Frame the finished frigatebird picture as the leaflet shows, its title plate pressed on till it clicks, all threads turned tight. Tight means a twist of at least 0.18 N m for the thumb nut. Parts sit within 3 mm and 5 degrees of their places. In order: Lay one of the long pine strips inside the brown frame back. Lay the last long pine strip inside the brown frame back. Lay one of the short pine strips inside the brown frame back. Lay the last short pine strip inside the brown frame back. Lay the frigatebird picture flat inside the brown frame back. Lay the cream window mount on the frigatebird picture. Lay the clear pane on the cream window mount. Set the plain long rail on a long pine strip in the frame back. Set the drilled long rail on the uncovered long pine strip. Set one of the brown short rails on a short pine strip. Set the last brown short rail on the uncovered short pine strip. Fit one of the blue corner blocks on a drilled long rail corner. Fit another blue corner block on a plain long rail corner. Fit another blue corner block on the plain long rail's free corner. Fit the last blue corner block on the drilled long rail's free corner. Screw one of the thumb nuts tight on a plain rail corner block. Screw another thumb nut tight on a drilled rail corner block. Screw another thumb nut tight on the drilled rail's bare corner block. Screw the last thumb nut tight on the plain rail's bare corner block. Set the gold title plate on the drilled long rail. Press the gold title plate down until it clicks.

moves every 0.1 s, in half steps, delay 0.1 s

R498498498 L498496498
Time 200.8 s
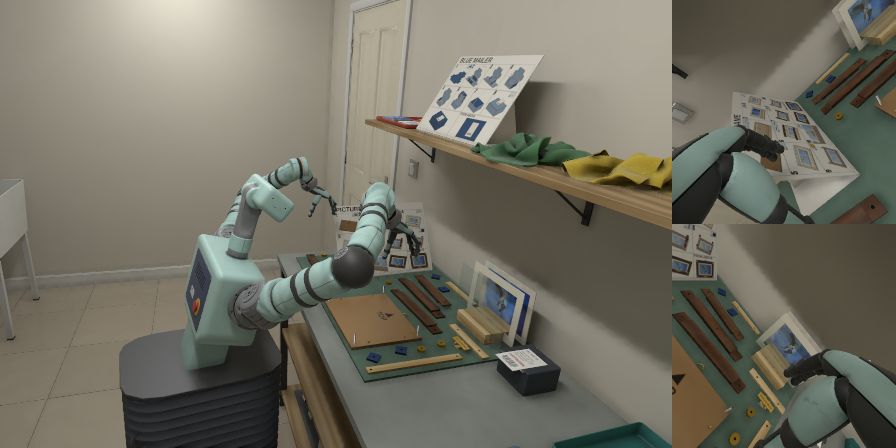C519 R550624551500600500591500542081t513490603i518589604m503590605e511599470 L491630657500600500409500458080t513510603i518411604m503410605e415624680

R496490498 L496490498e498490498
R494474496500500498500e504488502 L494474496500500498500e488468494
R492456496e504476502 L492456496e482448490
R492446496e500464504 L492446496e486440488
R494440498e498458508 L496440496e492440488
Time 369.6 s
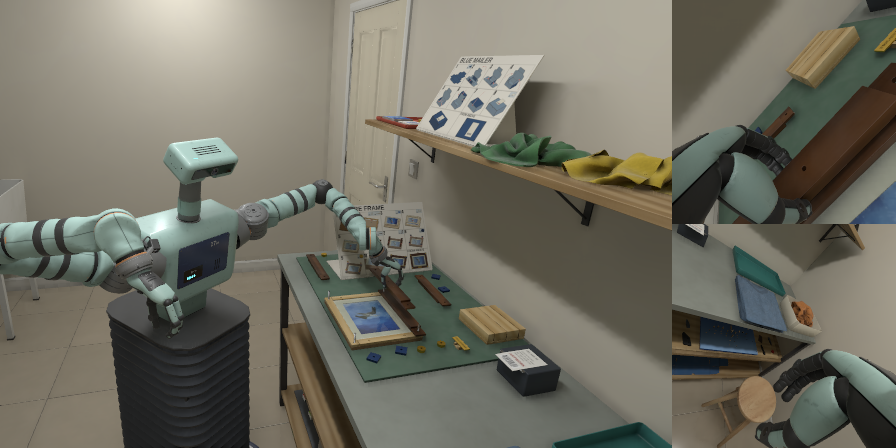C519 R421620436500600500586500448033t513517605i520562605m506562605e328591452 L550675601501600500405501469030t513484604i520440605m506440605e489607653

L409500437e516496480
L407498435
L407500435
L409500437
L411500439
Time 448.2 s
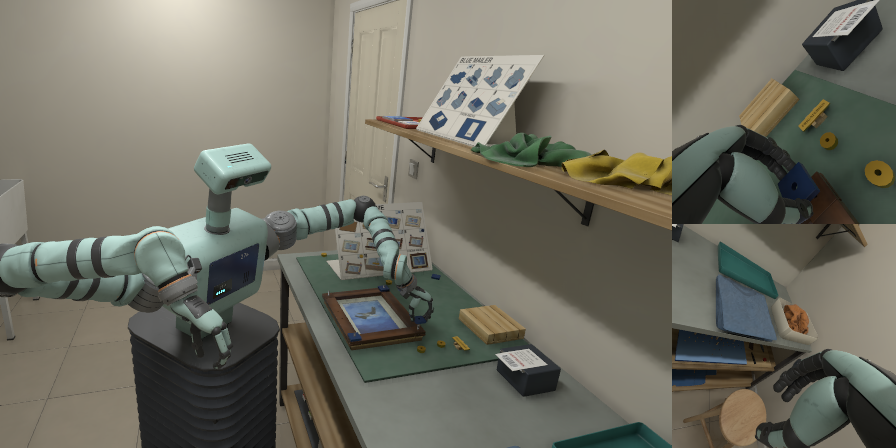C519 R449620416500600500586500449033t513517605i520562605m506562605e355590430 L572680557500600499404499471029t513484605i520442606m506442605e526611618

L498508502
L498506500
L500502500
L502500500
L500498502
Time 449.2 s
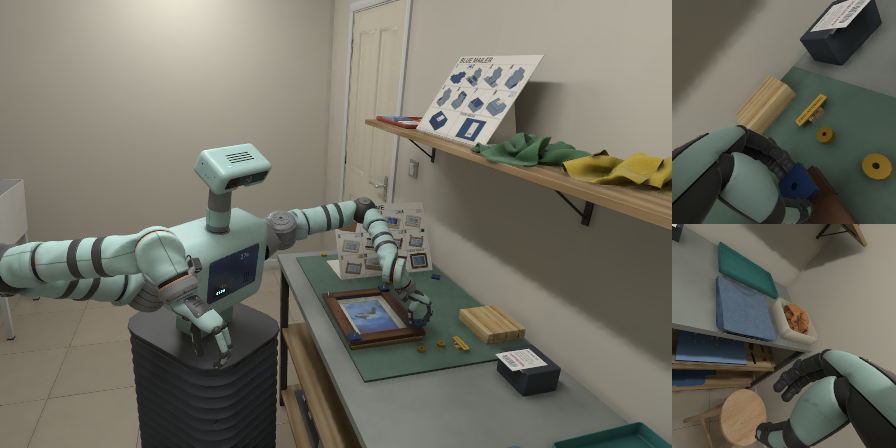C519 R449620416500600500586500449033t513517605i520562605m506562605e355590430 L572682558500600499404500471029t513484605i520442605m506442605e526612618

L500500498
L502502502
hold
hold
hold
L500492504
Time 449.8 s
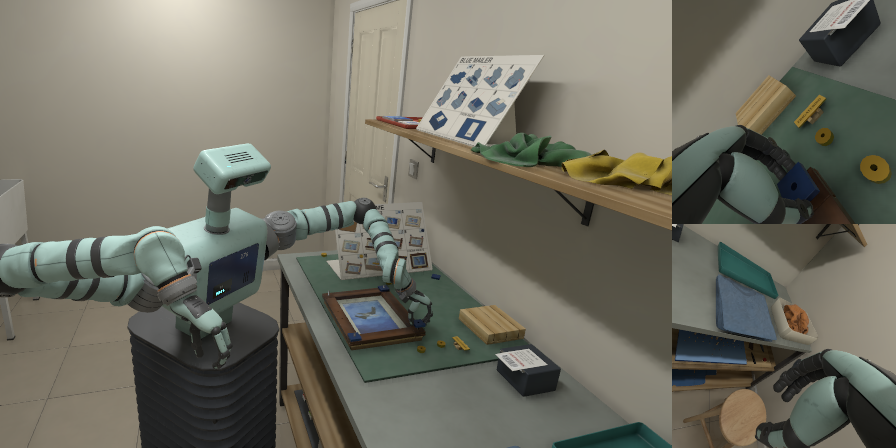C519 R449620416500600500586500449033t513517605i520562605m506562605e356590430 L572683557500600499404500471029t513485604i520443605m506443605e526613618

L500486506498500498500
L498488504
hold
hold
hold
L500498500
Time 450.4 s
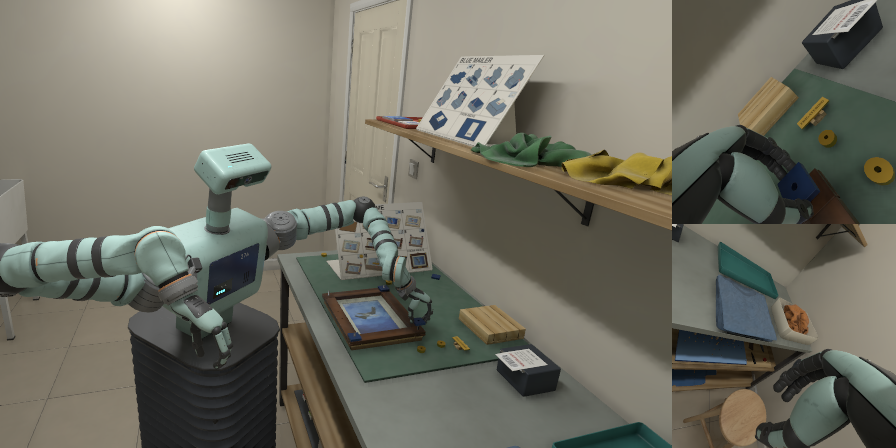C519 R449620416500600500586500449033t513517605i520562605m506562605e355590430 L572681558501600498404500471029t513485604i520443605m506443605e526612619

L500500500498502502500
L498502502
L498502502500500500500
hold
L498500500
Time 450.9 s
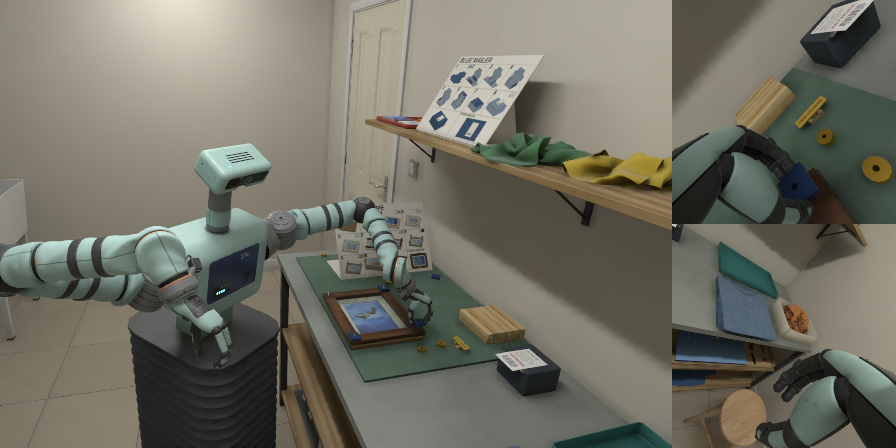C519 R449620416500600500586500449033t513517605i520562605m506562605e355590430 L572682558500600498404499472029t513485604i520443605m506443605e526612619

L500500500
L502498500
L500498502
L498498506
L494498504
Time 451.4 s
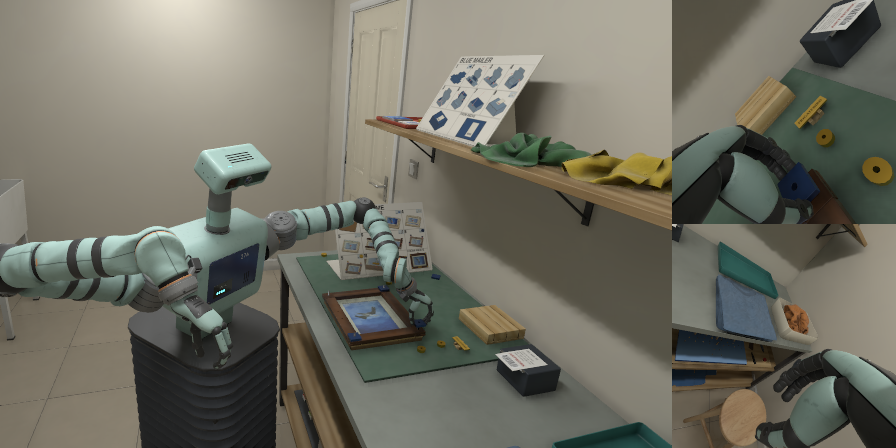C519 R449620416500600500586500449033t513517605i520562605m506562605e355590430 L573683558500600498404499471029t513485604i520443605m506443605e526613619

L492498502
L496498498
L498500496
L500500498
L502502502
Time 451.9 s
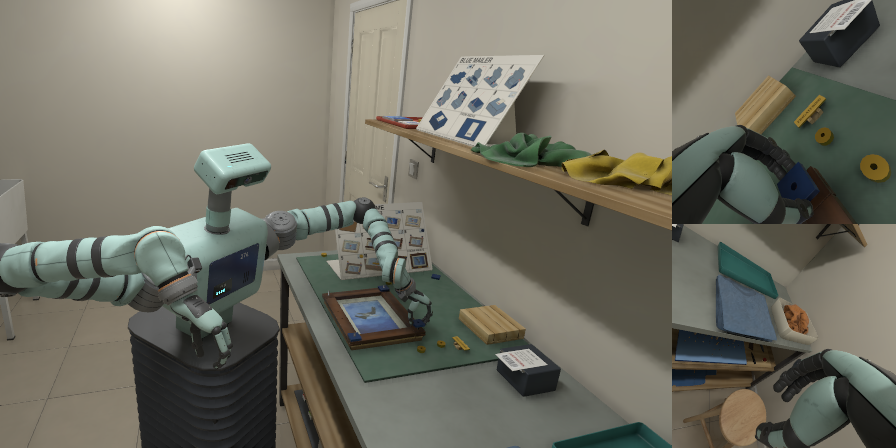C519 R449620416500600500586500449033t513517605i520562605m506562605e355590430 L572683557500600498404499471029t513484604i520443605m506443605e526613618

hold
hold
hold
L500492502502500500500
L500486500504500500500
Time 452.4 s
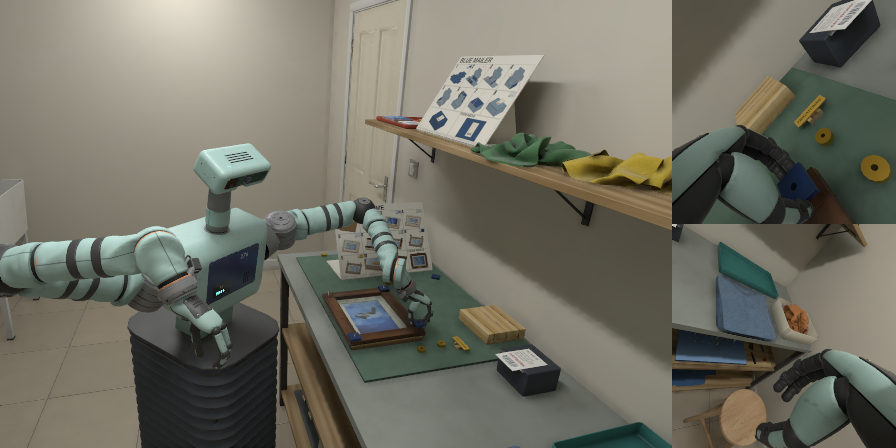C519 R449620416500600500586500449033t513517605i520562605m506562605e356590430 L572682558500600498404499471029t513484604i520443605m506443605e526613618

L500488500
hold
hold
hold
L498498502498498500500
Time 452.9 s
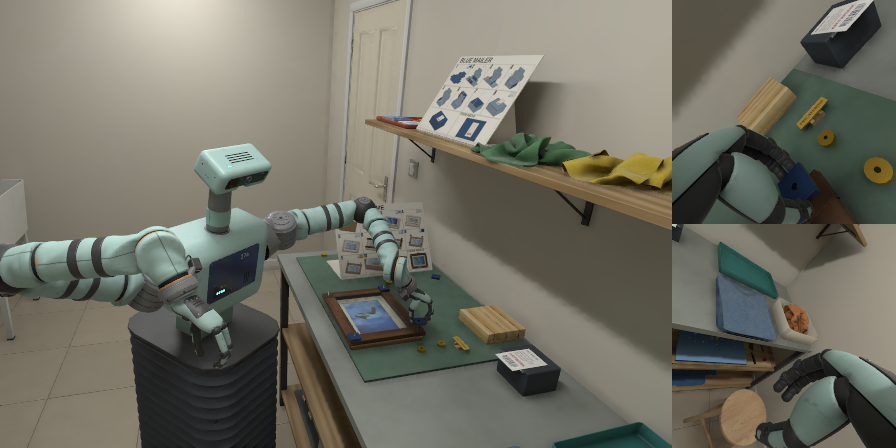C519 R449620416500600500586500449033t513517605i520562605m506562605e355590430 L573681557500600499404500471029t513484604i520443605m506443605e526612618

hold
L498500502498500500500
L498502500
L498502500
hold
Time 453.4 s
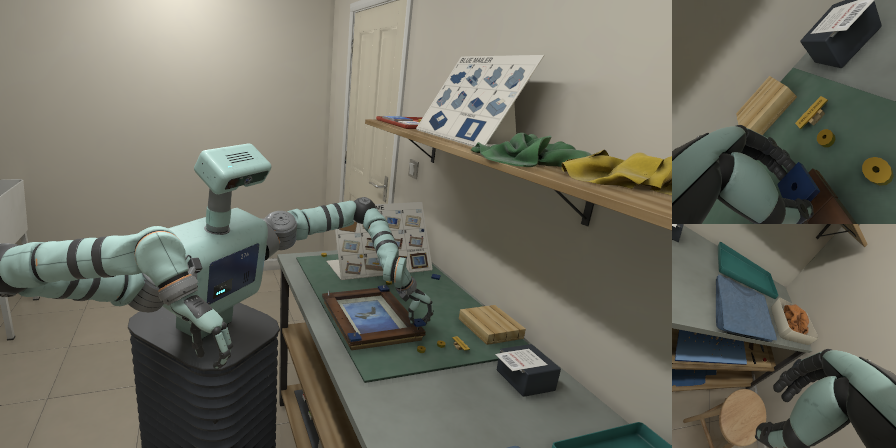C519 R449620416500600500586500449033t513517605i520562605m506562605e355590430 L573682557500600498404499471029t513484604i520443605m506443605e526613618

L500500500
L502500500t500486498
L500498504
L498498506
L494498504
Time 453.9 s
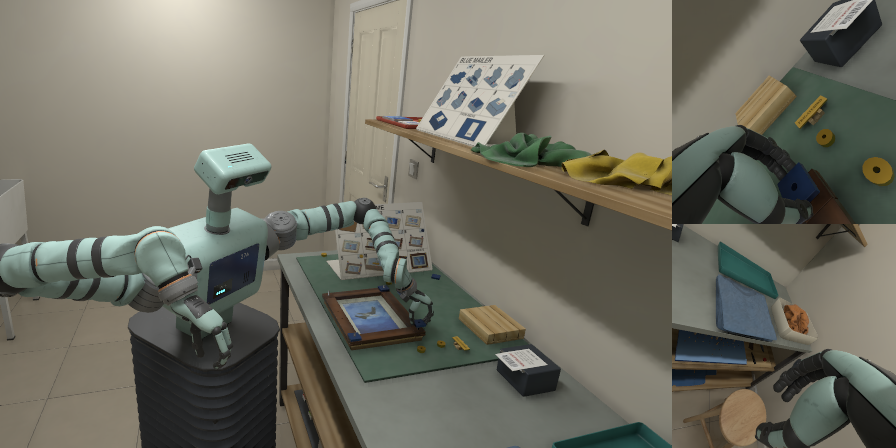C519 R449620416500600500586500449033t513517605i520562605m506562605e355590430 L573683558500600498404499471029t512485605i520443605m506443605e526613618

L492498500
L496498498
L500500496
hold
L500500502
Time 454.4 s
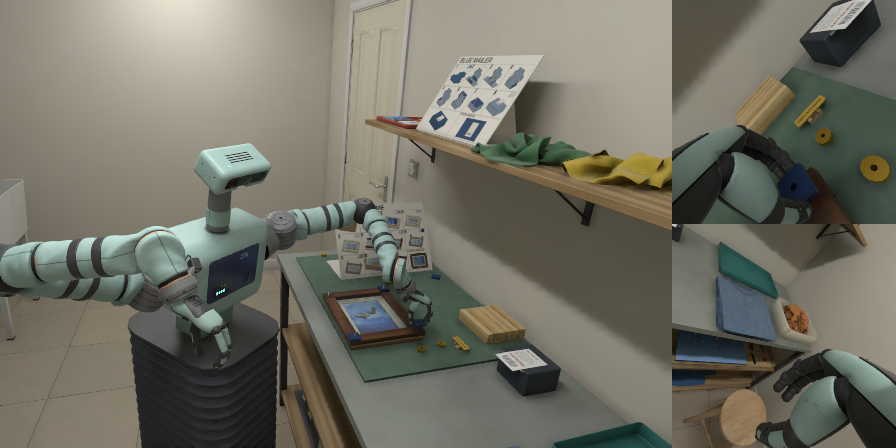C519 R449620416500600500586500449033t513517605i520562605m506562605e355590430 L572683557500600498404499471029t512484605i520443605m506442605e526613618

L500502504
hold
L500500502
Lt502485497m499506499
hold
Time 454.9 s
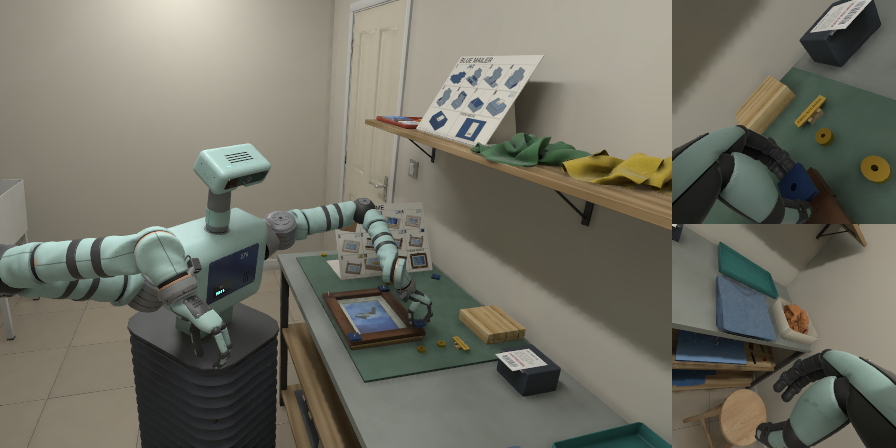C519 R449620415500600500586500449033t513517605i520562605m506562605e356590430 L572683557500600498404499471029t512485605i520443605m506443605e526613618

L500492502e500492498
L500486502502498500500e502488492
L498488504504496502500
L498494504504494502500
L498496502504496502500
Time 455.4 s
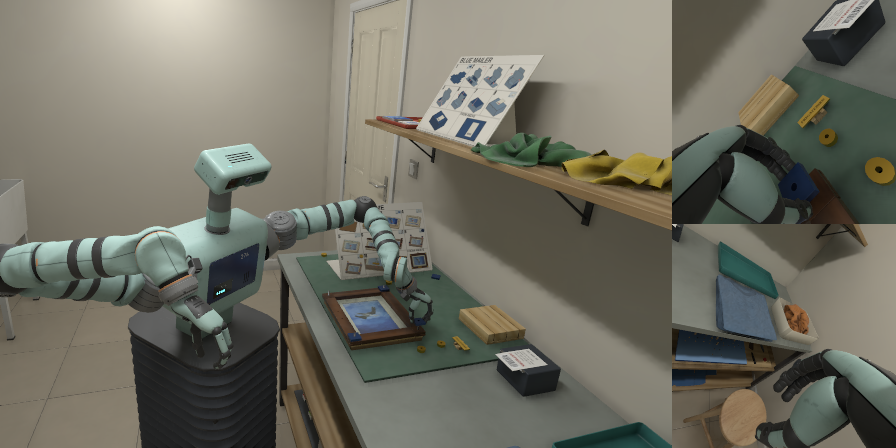C519 R449620416500600500586500449033t513517605i520562605m506562605e355590430 L573681558499600500405499468029t512484605i520443605m505442606e526611617

hold
hold
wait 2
L500498502502502498500
L498500500506502496500
L498502500504502498500
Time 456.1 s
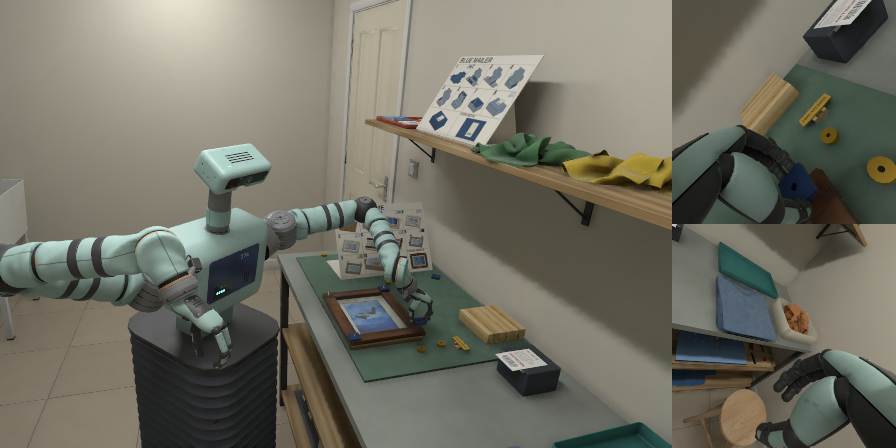C519 R449620416500600500586500449033t513517605i520562605m506562605e355590430 L573681558500600503405501469029t512484605i520443605m505442606e527611616

hold
L498500502500500500500
L498500502
L500500500
L502500500
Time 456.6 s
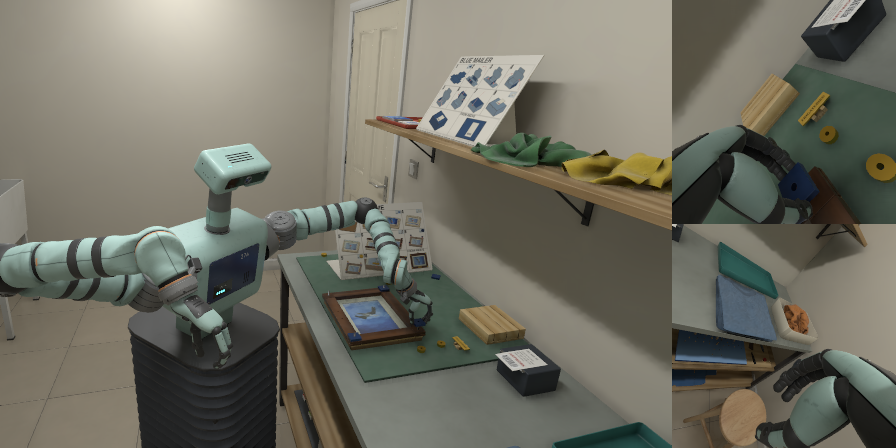C519 R449620416500600500586500449033t513517605i520562605m506562605e355590430 L573682558500600504405501469029t512484605i520443605m505442606e527612615

L500498502
L498498506
L494498504
L492498502
L496500498
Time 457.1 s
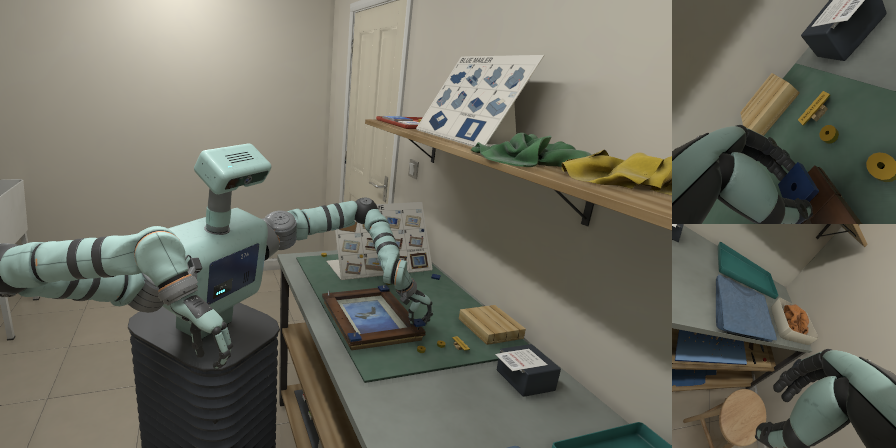C519 R449620416500600500586500449033t513517605i520562605m506562605e355590430 L572682558500600504405501469029t512484605i520443605m505442606e527612616

L500500496
L500500498
L500502502
hold
hold
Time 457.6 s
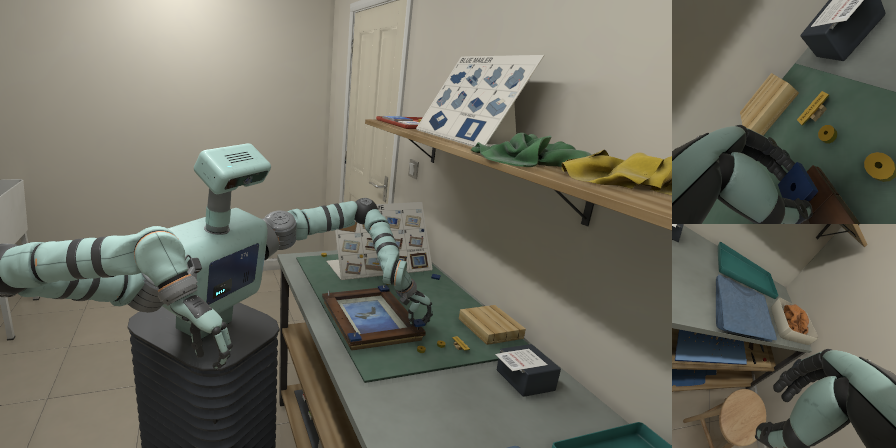C519 R449620416500600500586500449033t513517605i520562605m506562605e355590430 L572683558500600504405501469029t512484605i520443605m505442606e527612615

L502492502502500500500
L502486500504500500500
L502488498506500500500
L500494498510498500500
hold
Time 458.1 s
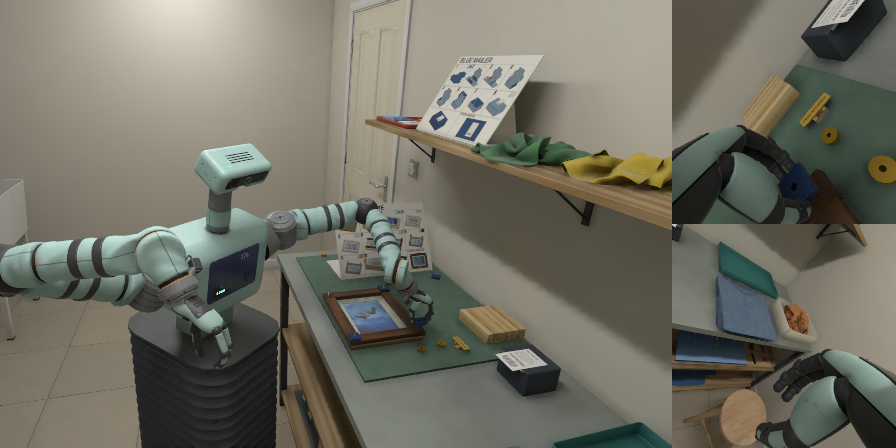C519 R449620416500600500586500449033t513517605i520562605m506562605e355590430 L573681558499600509405502469029t512484605i520443605m505442606e528612613

hold
hold
L500498504494502500500
L500498504490502502500
L498500504
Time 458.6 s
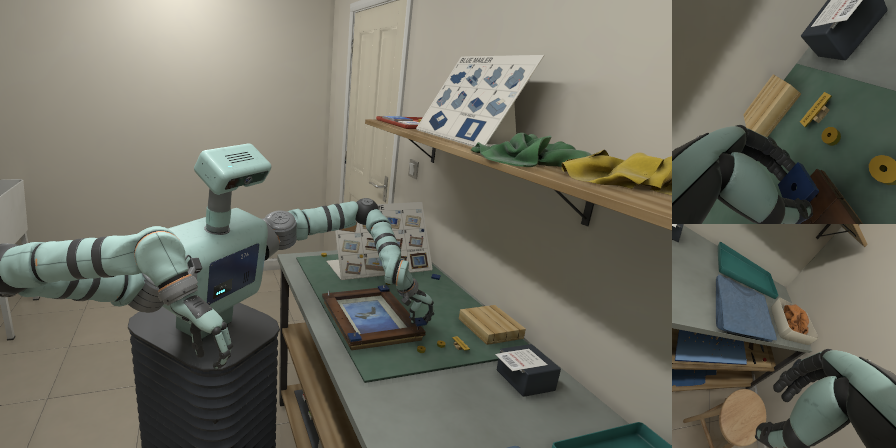C519 R449620416500600500586500449033t513517605i520562605m506562605e355590430 L573681558499600506405501469029t512484605i520443605m505442606e527612615

L498500502
L498500500t503486497m500507497
L498502500
L500500500
L502498500
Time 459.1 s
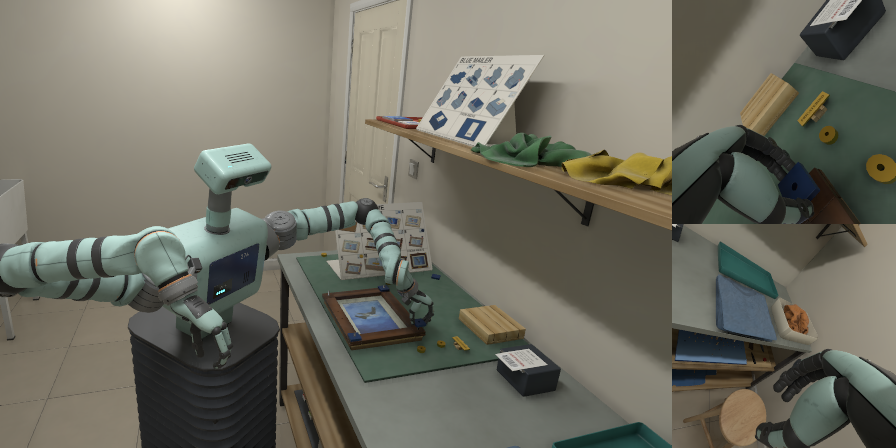C519 R449620416500600500586500449033t513517605i520562605m506562605e355590430 L573682558499600506405500469029t514485605i520443605m505443605e528612615

L500498504
L498498506t500486497
L494498504
hold
L496500498
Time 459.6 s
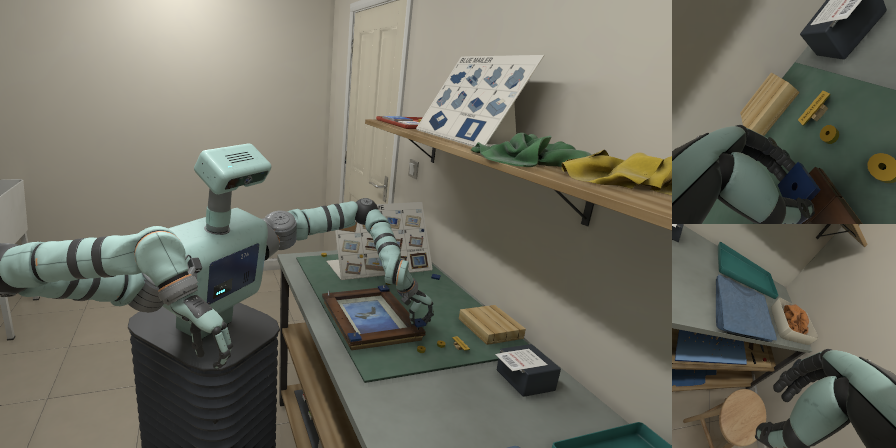C519 R449620416500600500586500449033t513517605i520562605m506562605e355590430 L573682558499600506405500469029t514485605i520443605m505443605e527612615

L498500496
L500500498
L500500502
L500500504t500486497m500506498
hold
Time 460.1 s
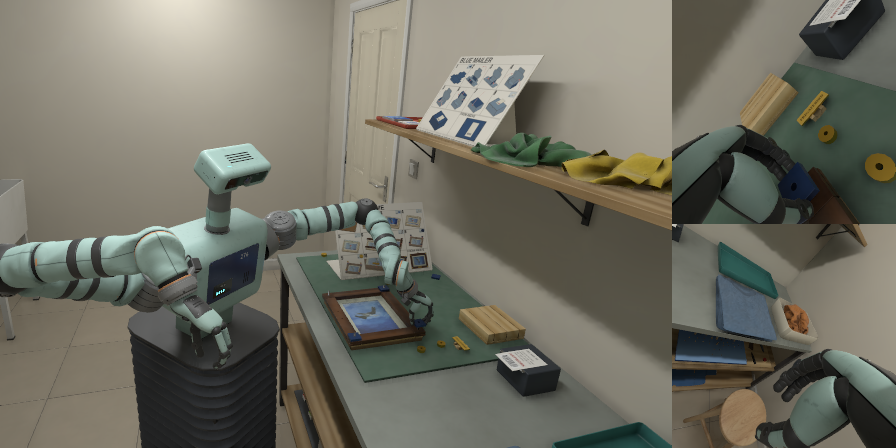C519 R449620416500600500586500449033t513517605i520562605m506562605e355590430 L573683558499600506405500469029t513485604i520443605m505443605e528612615

hold
L496492502498504500500
L494486502498506500500
L494488502
hold
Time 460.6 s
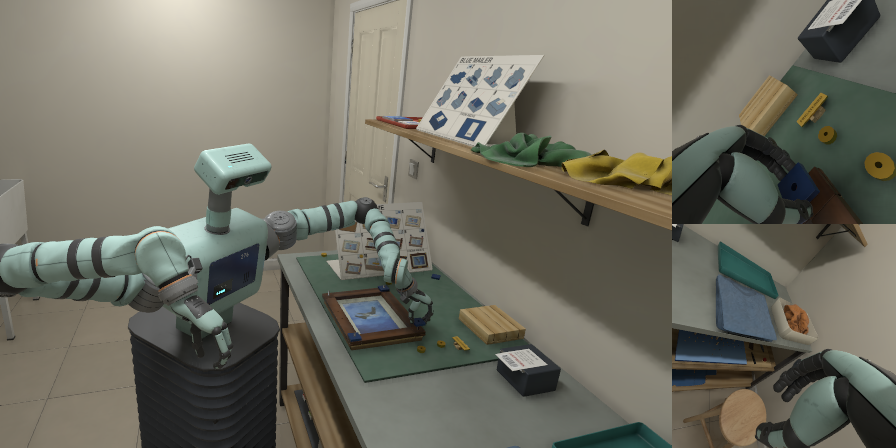C519 R449620416500600500586500449033t513517605i520562605m506562605e355590430 L572681558499600505404500472029t513485604i520443605m505443605e527612616

hold
L500496500
hold
L498498502494498498500
L498498502490498498500
L498500502494498498500
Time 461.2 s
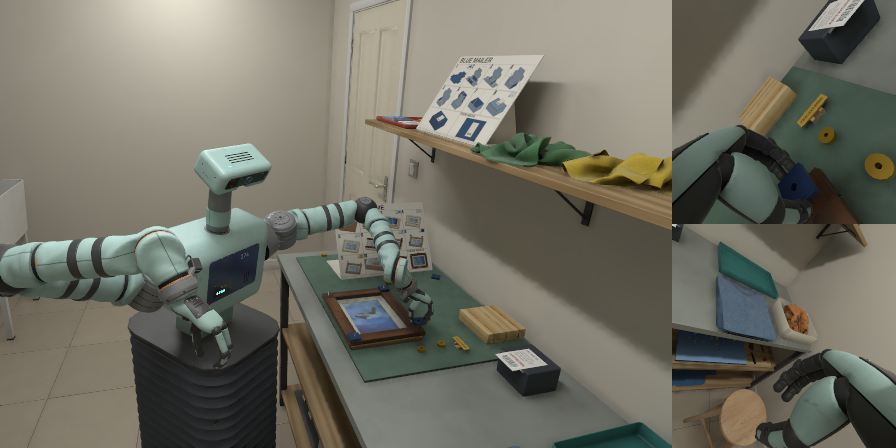C519 R449620415500600500586500449033t513517605i520562605m506562605e355590430 L572681558499600502404500471029t513485604i520443605m505443605e526611617

L498502502
L498502500
hold
L500500500
L502500500
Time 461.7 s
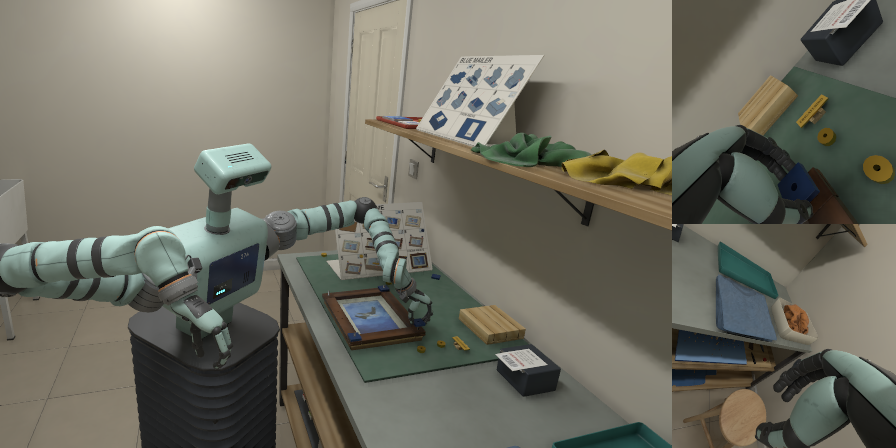C519 R449620416500600500586500449033t513517605i520562605m506562605e355590430 L572682557500600501405500470029t513485604i520443605m505443605e526612617

L500498504
L498498506
L494498504
L492498500
L496498498
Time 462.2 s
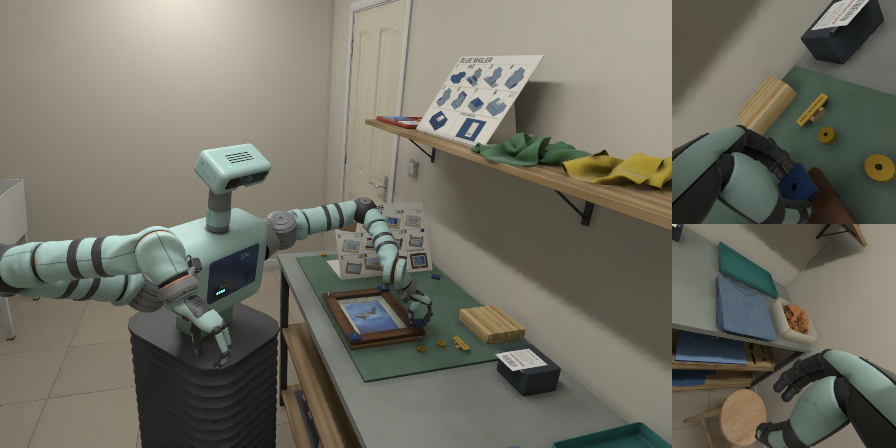C519 R449620416500600500586500449033t513517605i520562605m506562605e355590430 L572683558500600501405500470029t513485604i520443605m505443605e526612617

L500498496
L500500498
L500500502
L500500504
hold
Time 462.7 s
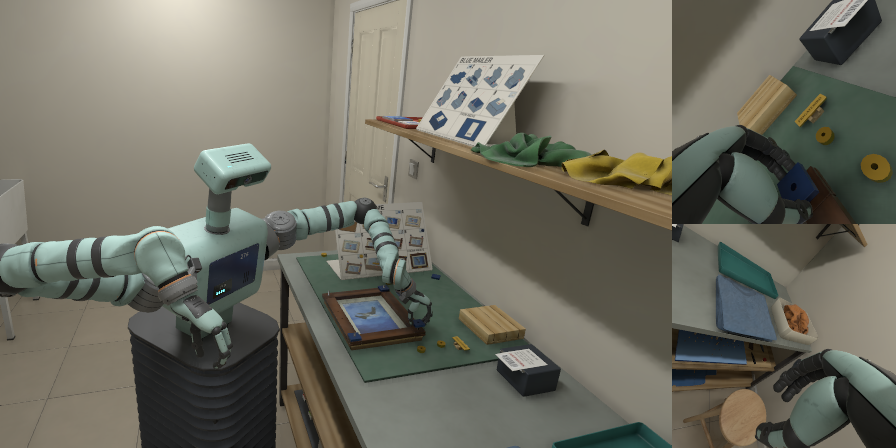C519 R449620416500600500586500449033t513517605i520562605m506562605e355590430 L572683557500600501404500470029t512485604i520443605m505443605e527612617

hold
L502494502
L504490502502498500500
L502494502
L500500500
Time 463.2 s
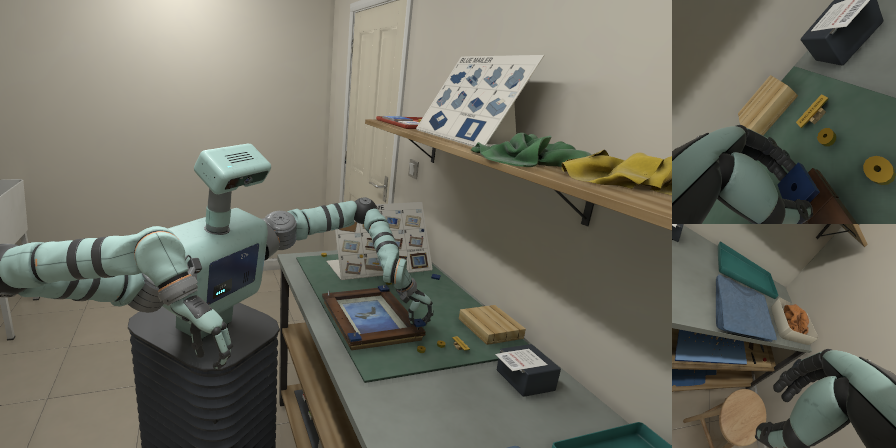C519 R449620416500600500586500449033t513517605i520562605m506562605e355590430 L573682557500600501405500470029t512485604i520443605m505443605e527612616

L500502500
L502500500
L500498504
L498498506
L494498504
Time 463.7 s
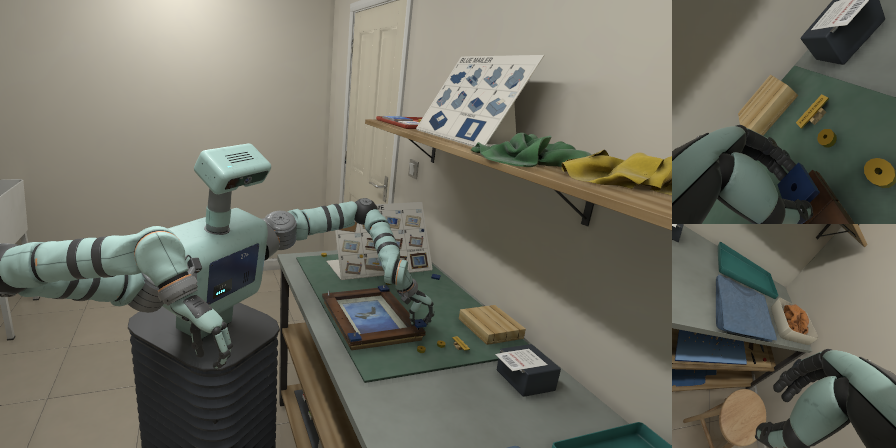C519 R449620416500600500586500449033t513517605i520562605m506562605e355590430 L573683558500600501405500470029t512485604i520443605m505443605e527612616

L494498502
L496500498
L498500496
L500500498
L500500502
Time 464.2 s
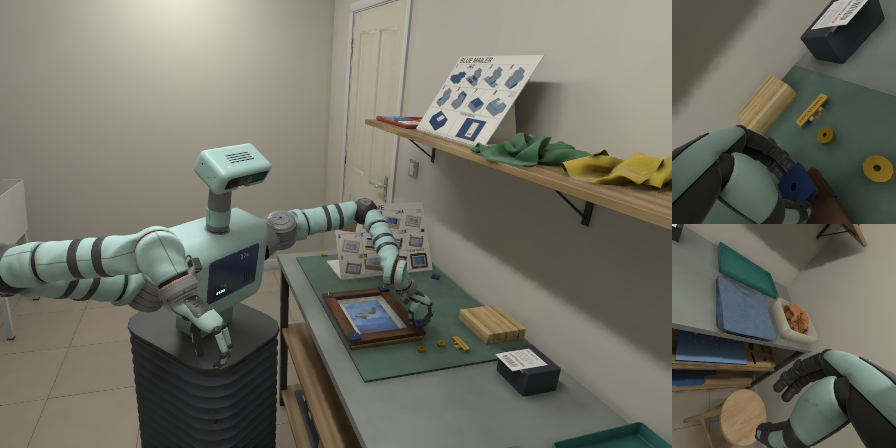C519 R449620416500600500586500449033t513517605i520562605m506562605e355590430 L573683557500600502405501470029t512485604i520443605m505443605e527613616

L500500504
hold
hold
hold
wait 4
L498502502
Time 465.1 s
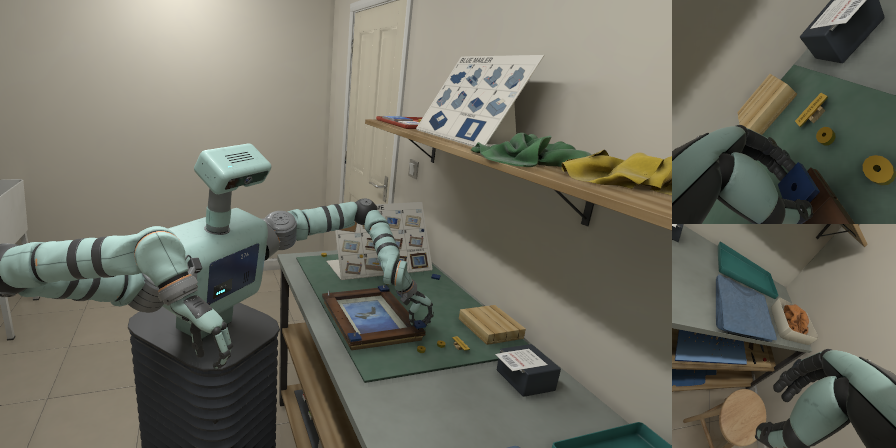C519 R449620416500600500586500449033t513517605i520562605m506562605e355590430 L573683557500600501405500470029t512485604i520443605m505443605e527613616

L498508502
L498514502
L498514502t501489499i500505499m499505499
L498508502t500496500i500502500m500502500
Lt500501500i500499500m500499500
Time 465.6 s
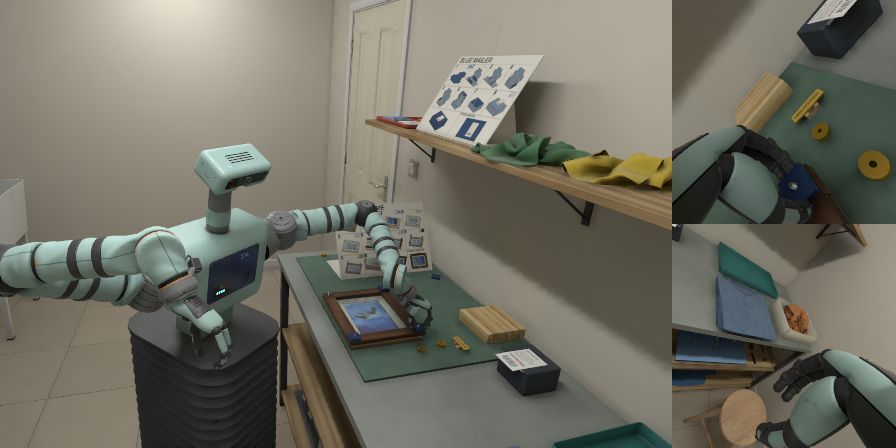C519 R449620416500600500586500449033t513517605i520562605m506562605e355590430 L573687557500600502405500470030t513485605i520443605m505443605e527614616

Lt500501500m500499500
Lt500502500i500498500m500498500
Lt500502500i500498500m500498500
Lt500506500i500493500m500493500
Li500493500
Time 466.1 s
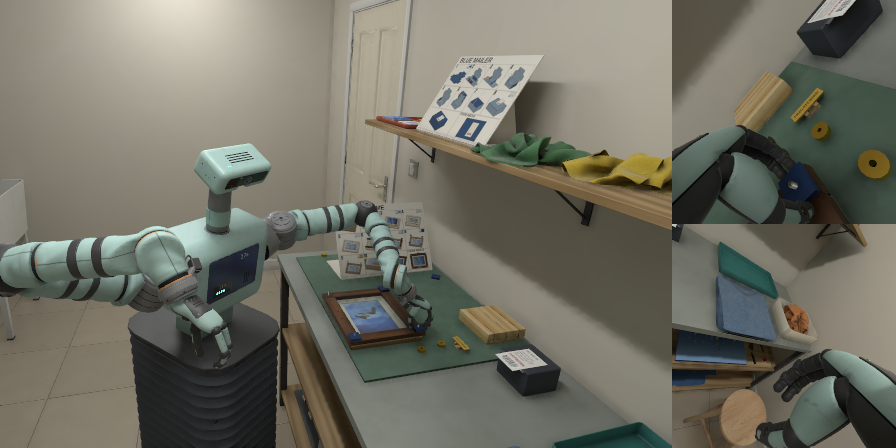C519 R449620416500600500586500449033t513517605i520562605m506562605e355590430 L573687558500600501405500469036t513487604i520439606m505439606e527614616

Lt500506500
hold
Lm500499500
hold
hold
Lt499500500
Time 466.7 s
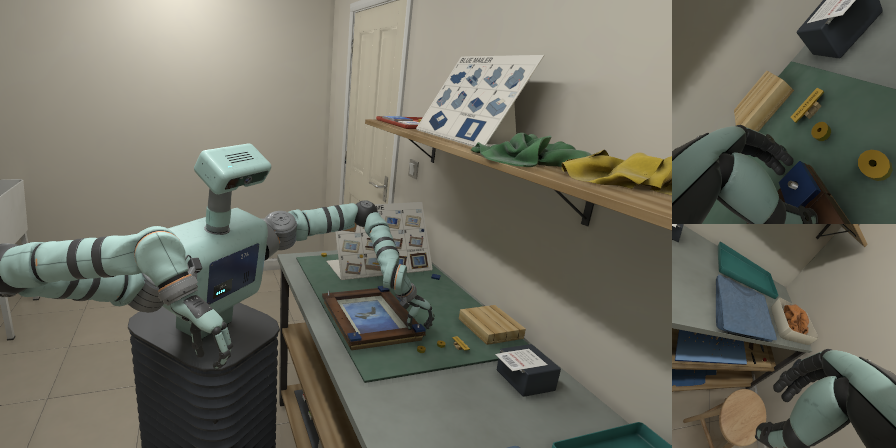C519 R449620416500600500586500449033t513517605i520562605m506562605e355590430 L573687558500600501405500470046t513492604i520434606m505434606e527614616

hold
L498494502t500499500
L498474502
L500450502t500498500
L500444502t500496500
L498450500
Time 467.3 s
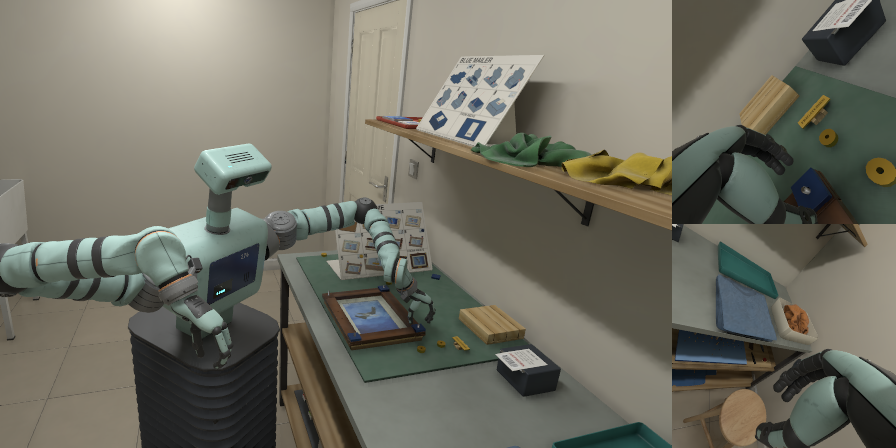C519 R449620416500600500586500449033t513517605i520562605m506562605e355590430 L573679558500600501405501470044t512490604i520434606m505434606e526611617

L498468500
Lt500499500
hold
L498498502
B500500499
B496503493
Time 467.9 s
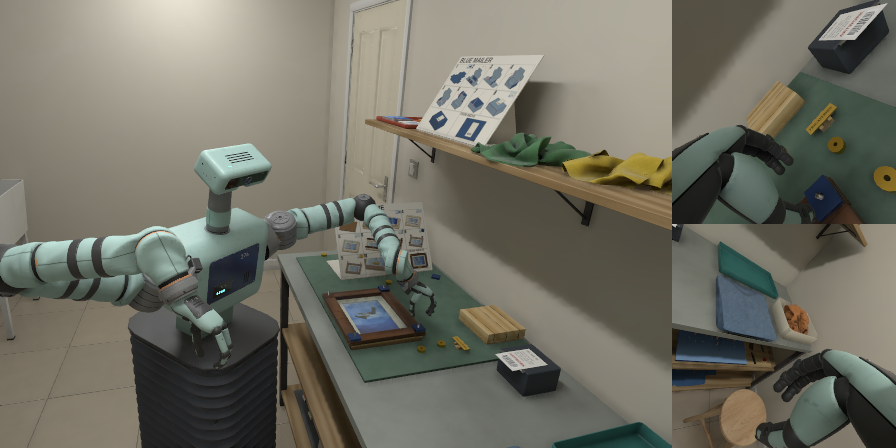C519 R449620416500600500586500449033t513517605i520562605m506562605e355590430 L573675557500600501405500470042t513488604i520434606m505434606e526609618

B490508483
L496496506500500500500 B483513471
B477518459
B471523449
B466527440
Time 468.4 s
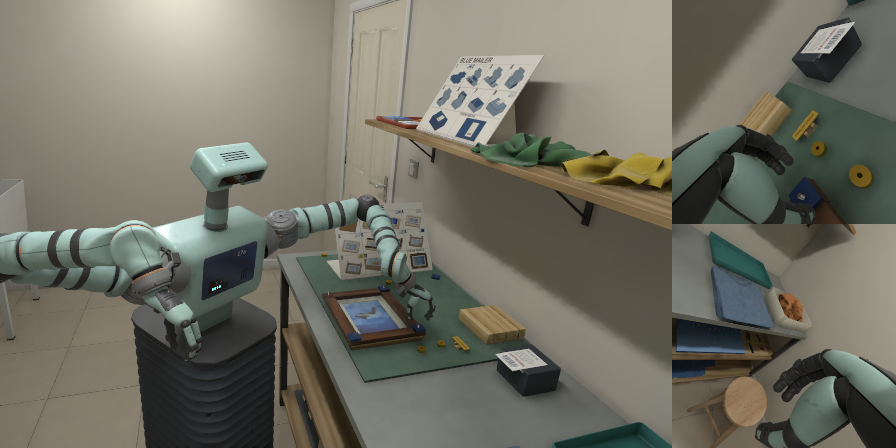C519 R428620424500600500579500439033t513517605i520562605m506562605e337590451 L569675549500600502402500482042t513488604i520434606m505434606e530609616

B462531433
B460533428
B458534425
B458535424
B458535425
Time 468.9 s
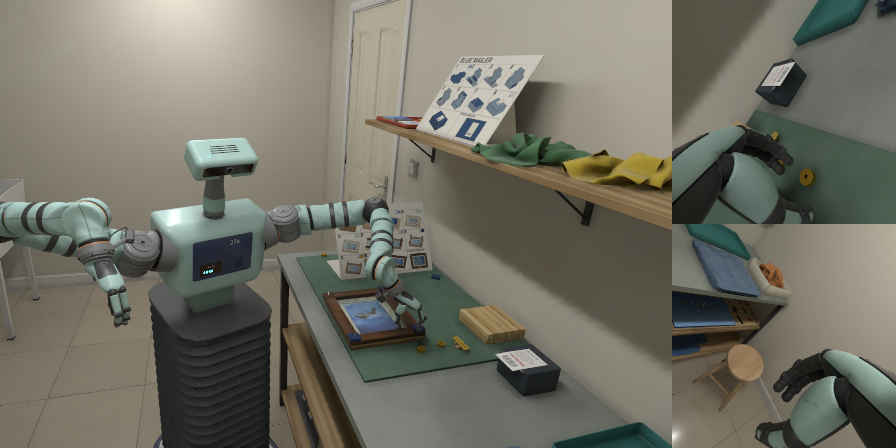C519 R387620452500600500559500419033t513517605i520562605m506562605e307590502 L557675534501600502400500509042t513488604i520434606m505434606e537609608

B460533428
B463530434
B467527441
B472523450
B478518460
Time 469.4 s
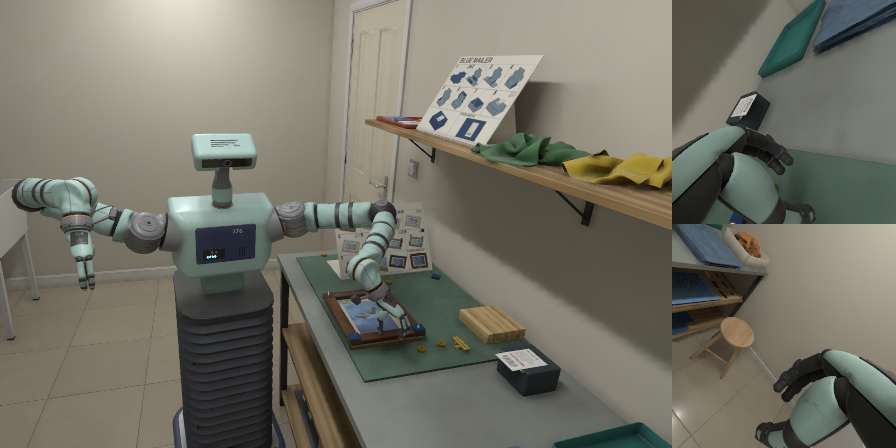C519 R359620485500600500538500408033t513517605i520562605m506562605e294591551 L544675524501600501406500533042t513488604i520434606m505434606e542610599

B484513471
B490507484
hold
hold
hold
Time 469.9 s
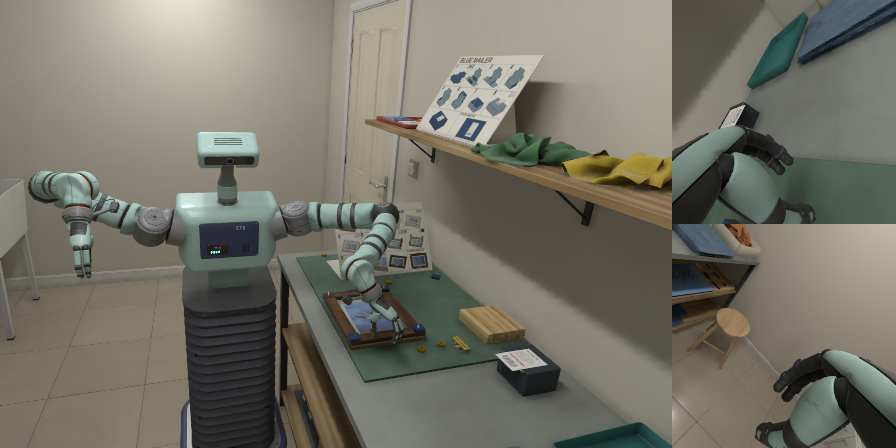C519 R354620493500600500533500406033t513517605i520562605m506562605e292591563 L541675522501600501408500538042t513488604i520434606m505434606e543610598

hold
hold
L514496532t500501500i500499500m500499500
L527498558
L537500579498500500500
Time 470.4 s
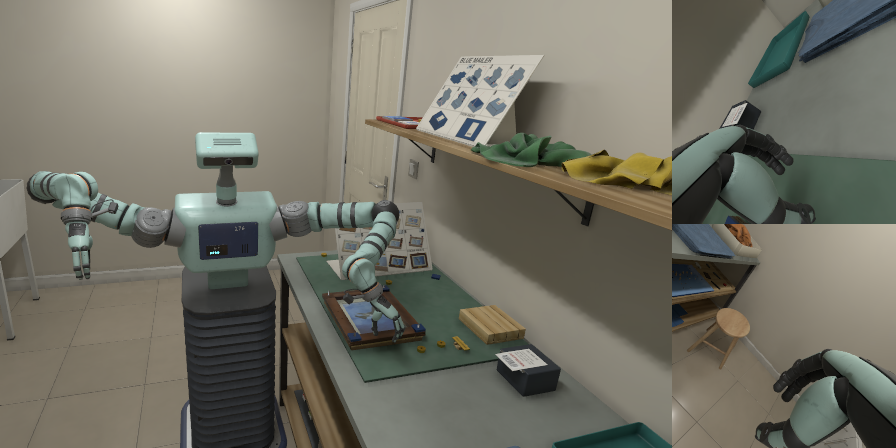C519 R354620493500600500533500406033t513517605i520562605m506562605e292590564 L543675527501600501408501538043t513489604i520433606m505433606e544608604

L543502591498500502500
L545502597
L545500599
L547500599498500500500
L547500599
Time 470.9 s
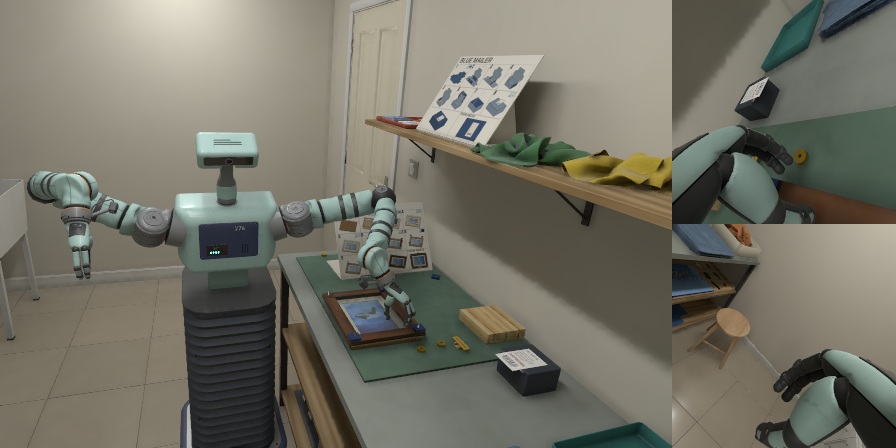C519 R354620493500600500533500406033t513517605i520562605m506562605e292590564 L556676553500600499408501538043t512489604i520433606m505433606e542602631

L545500599498500502500
L545502597
L547502597e461476567
L547500597e459480561
L545500599498500500500e459480553
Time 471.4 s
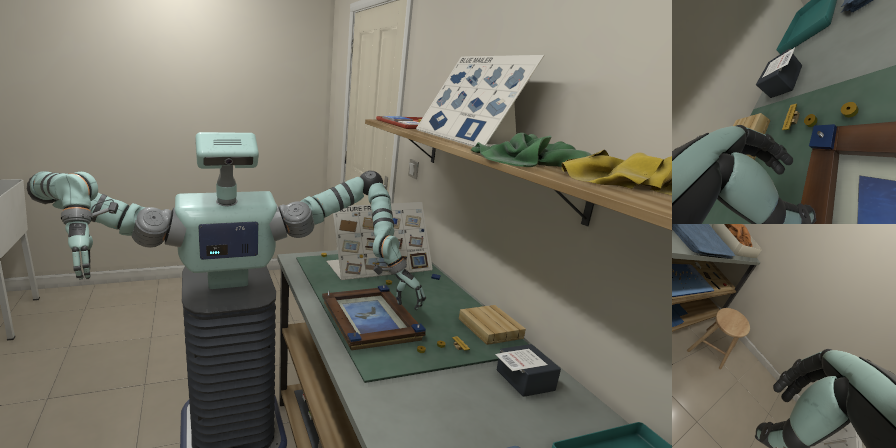C519 R354620493500600500533500406033t513517605i520562605m506562605e292591563 L568677579499600498408500538043t512489604i520433606m505433606e531594651

L545500599e461480545
L547500599498498502500e463480535
L545502597
L545502595498500502500
L543500593
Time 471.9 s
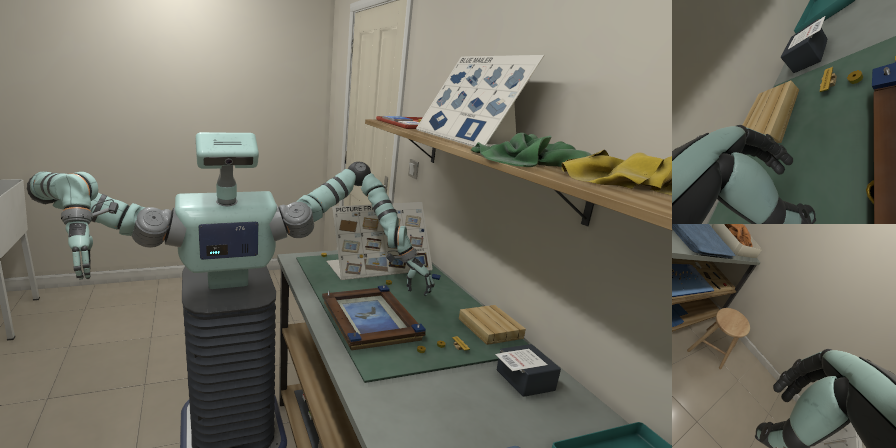C519 R354620493500600500533500406033t513517605i520562605m506562605e292591563 L581678606498600496408500538043t512489604i520433606m505433606e522588660

L537498579
L527500560500500500500e502480478
L525498552e502496494
L529494558500500498500e487530540
L537494579498500498500e475568580
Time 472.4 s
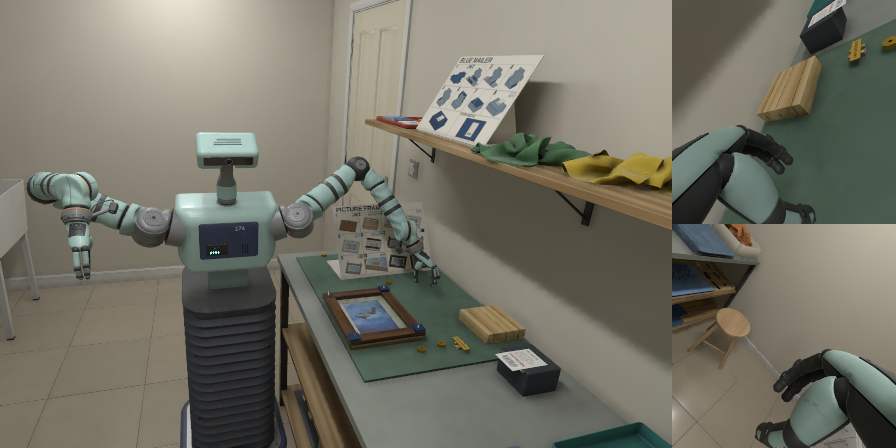C519 R354620492500600500533500406033t513517605i520562605m506562605e292591563 L590678624498600495407500538043t512489604i520433606m505433606e520587661

L541500595e475582576
L543504599498502502500e485576550
L545504595e498562526
L545502593500500500500e508550508
L547498595500500500500e514554500
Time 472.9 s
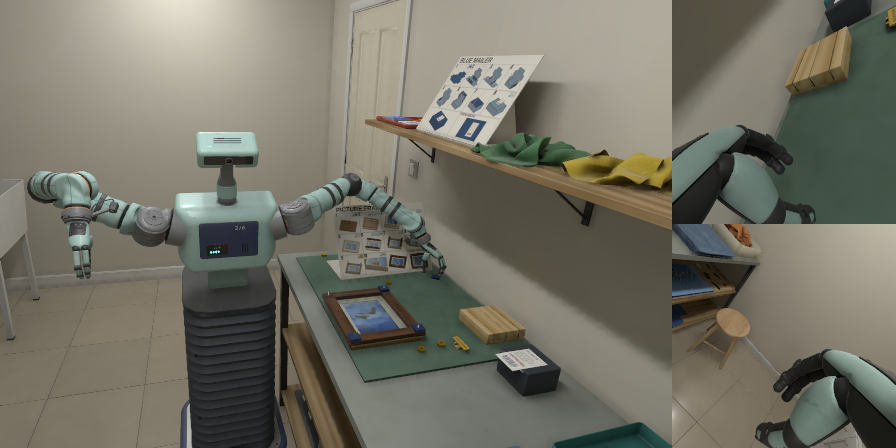C519 R354620493500600500533500406033t513517605i520562605m506562605e292591563 L602680650497600493408500538043t512489604i520433606m505433606e517606673

L547496595498500500500e522564492
L545498591e528566478
L535498575e534562471
L523498552e530548468
L512496526
